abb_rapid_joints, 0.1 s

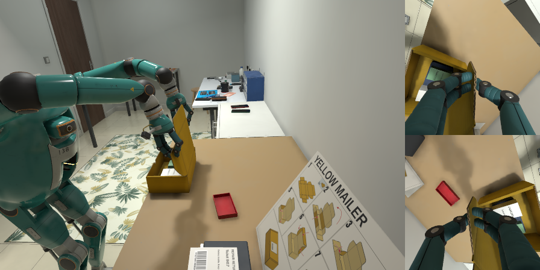R joints 119 52 -100 81 97 -66 -101, 630 -145 984, 31 0 -95, -86 44 -28, 0, tips 0 -7 143, 12 6 144, -12 8 145. L joints 111 53 -87 81 90 -73 -101, 632 147 983, 31 0 -95, 86 43 28, 0, tips 0 7 143, 12 -7 144, -12 -8 145. Torso joints 449. Base. Camera 800 -854 1357, -9 91 -39, 100 7 -7
T_ROB_R: MoveAbsJ [119.2,51.9,-99.6,80.9,97.3,-65.9,-100.7], vmax, fine, tool0;
T_ROB_R: g_MoveTo 0.0;
T_ROB_R: Set_thumb [0.0,-7.4,142.5];
T_ROB_R: Set_index [11.5,5.8,143.8];
T_ROB_R: Set_middle [-11.5,8.4,145.1];
T_ROB_L: MoveAbsJ [111.3,52.6,-86.9,80.8,89.6,-72.8,-101.1], vmax, fine, tool0;
T_ROB_L: g_MoveTo 0.0;
T_ROB_L: Set_thumb [0.0,6.9,142.8];
T_ROB_L: Set_index [11.5,-7.3,144.4];
T_ROB_L: Set_middle [-11.5,-7.7,145.0];
Set_torso [448.5];
Set_base [0.0,0.0,0.0];

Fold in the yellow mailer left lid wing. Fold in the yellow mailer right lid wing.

T_ROB_R: MoveAbsJ [119.5,52.5,-99.7,83.1,96.8,-65.8,-89.8], vmax, fine, tool0;
T_ROB_R: Set_thumb [0.0,14.5,129.5];
T_ROB_R: Set_index [11.5,-8.4,135.9];
T_ROB_R: Set_middle [-11.5,-11.2,135.5];
T_ROB_L: MoveAbsJ [111.2,53.3,-86.5,83.1,88.9,-73.0,-90.1], vmax, fine, tool0;
T_ROB_L: Set_thumb [0.0,-14.7,129.2];
T_ROB_L: Set_index [11.5,8.7,136.4];
T_ROB_L: Set_middle [-11.5,11.6,135.0];
Set_base [-0.1,0.0,0.0];
